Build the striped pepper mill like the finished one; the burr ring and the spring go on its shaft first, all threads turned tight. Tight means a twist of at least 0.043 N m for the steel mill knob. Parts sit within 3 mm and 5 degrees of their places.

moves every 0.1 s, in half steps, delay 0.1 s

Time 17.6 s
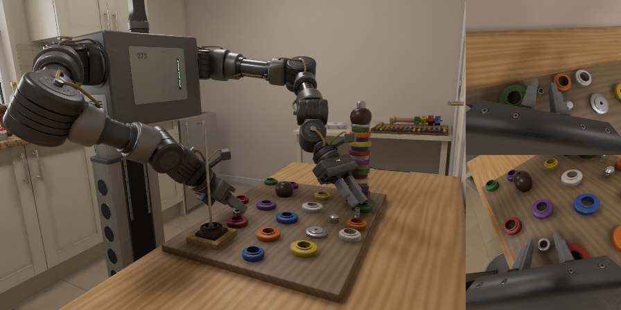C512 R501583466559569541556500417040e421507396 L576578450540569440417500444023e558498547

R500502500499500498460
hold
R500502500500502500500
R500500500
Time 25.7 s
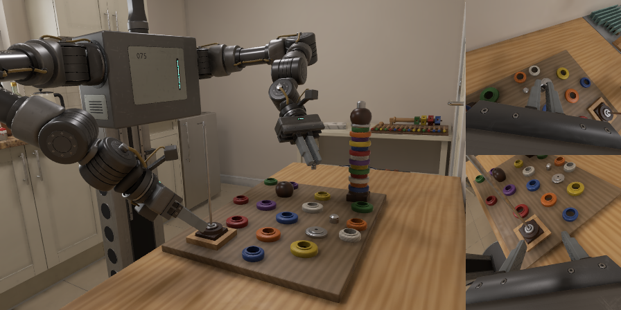C512 R478569414562569538552500415070e381489389 L545548446519569431404500473011e559478547

R506476433 L411430485500526500500e482440478
R505486462 L408428484500526500500e479440478
R502492485 L409426486500526500500
L409428486500524500500
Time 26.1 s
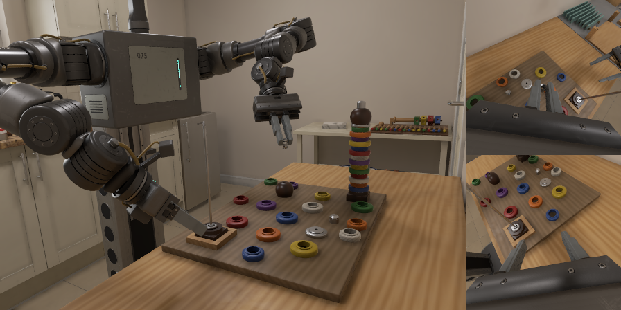C512 R479565403561569538552501415070e381486389 L527534443507569428400500490011e556467543

L411428485500524500500
L406432485500526500500
L405436483501526502500
L398446483501526502500
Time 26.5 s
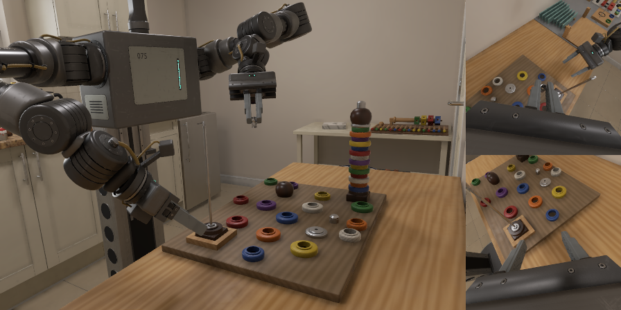C512 R479565403561569538552500415070e381486389 L509520440495569428400500507011e551457538

L398458483500524500500
L409480486500518500500
L426492487500512500500e466486464
L456500494e479492478
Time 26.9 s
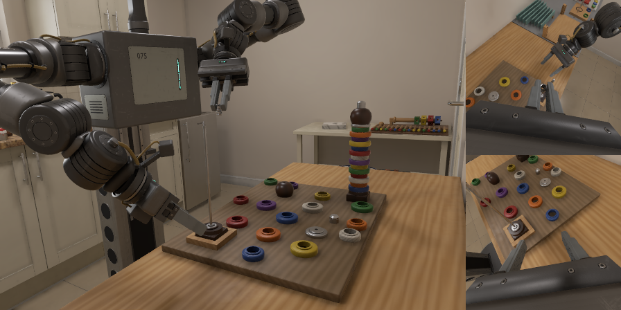C512 R479565403561569538552500415070e381486389 L490513437485570430402500521011e543452530

L483500499e489494490
hold
hold
hold
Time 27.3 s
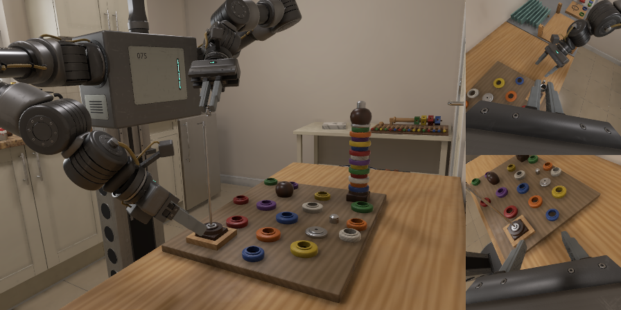C512 R479565403561569538552500415070e381486389 L486514436484570430403500523011e540450527

hold
hold
L494502487
L490504473
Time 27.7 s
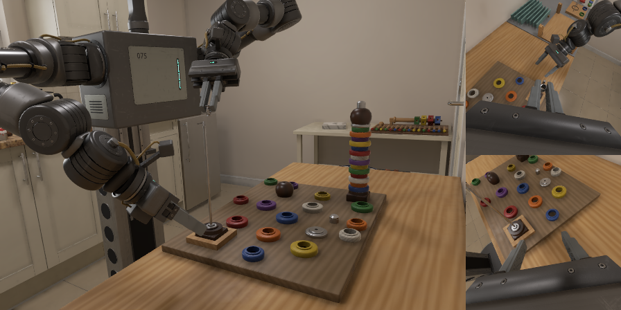C512 R479565403561569538552500415070e381486389 L486514436484570430403500523011e540450527

L487506468
L489508474
L492506486498500501500
L498504497
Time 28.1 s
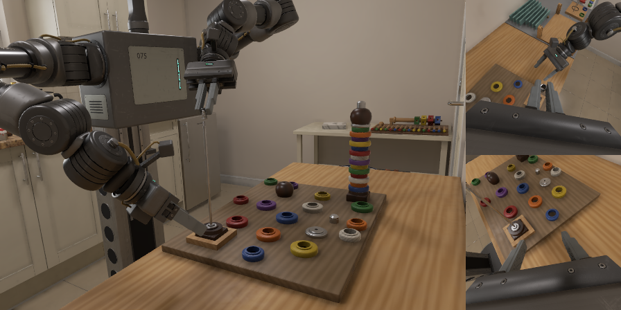C512 R479565403561569538552500415070e381486389 L484515430484570430403500523011e537452523

L501506502
L501514502
L500534500
L500552500
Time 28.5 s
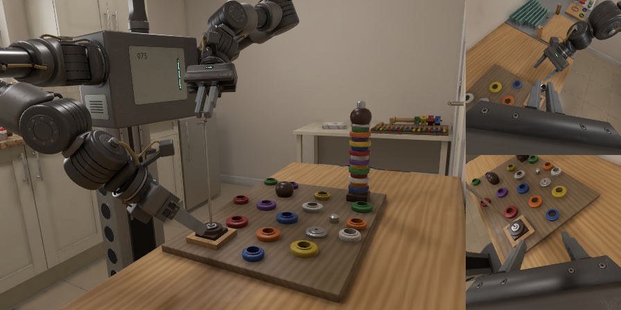C512 R479565403561569538552500415070e381486389 L484517430483569430403500523011e538454522

L500568500
L501574502
L501576502
L499576503e503550489
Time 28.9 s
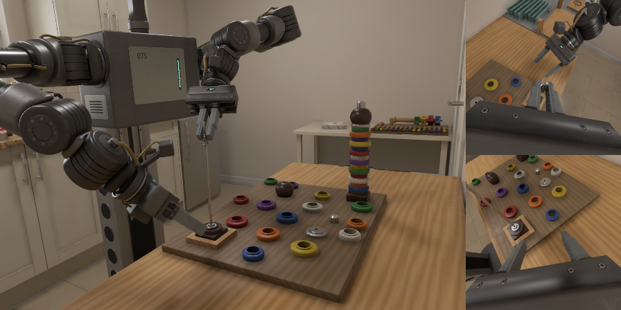C512 R479565403561569538552500415070e381486389 L484530430483569430403500523011e539462520

L498574501
L500576500
L500576500
L501576502
